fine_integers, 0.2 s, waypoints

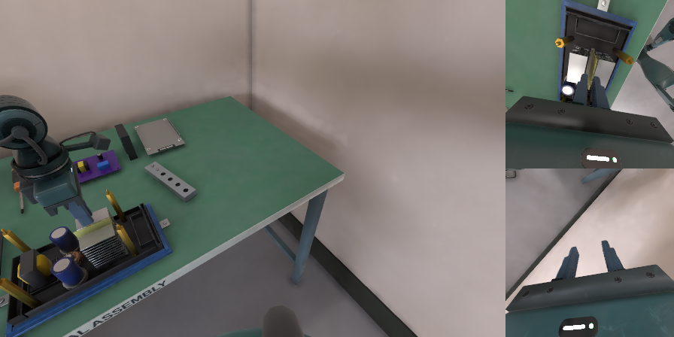R 306 -412 1070, 41 -1 -91, 89 22 40, 43. L 368 366 928, 1 0 -100, -76 -65 0, 10. Base. Head 6 41. Camera 113 9 1299, 75 8 -65, 10 -99 0
30561,-41178,107006,17426,21652,3663,4348,36828,36583,92753,-28559,13053,-102,979,0,0,0,1015,7093

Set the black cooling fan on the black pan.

30564,-41173,106999,17425,21654,3662,4348,36828,36592,94125,-28558,13056,-91,990,5,4,0,1015,7093
